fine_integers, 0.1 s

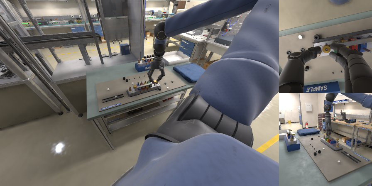R 444 -644 108, -1 0 -100, 65 76 0, 27, tips 0 -25 177, 15 24 178, -15 24 178. Base. Head -48 44. Camera 107 -70 586, 48 -53 -70, -74 -67 0
44366,-64438,10801,-10924,-29361,31,2653,0,-2517,17700,1517,2396,17813,-1517,2376,17796,0,0,0,-8392,7665

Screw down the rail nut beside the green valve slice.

44500,-64514,10854,-4479,-31005,39,2600,0,-2512,17705,1517,2381,17840,-1517,2364,17801,-2,-2,2,-8380,7665
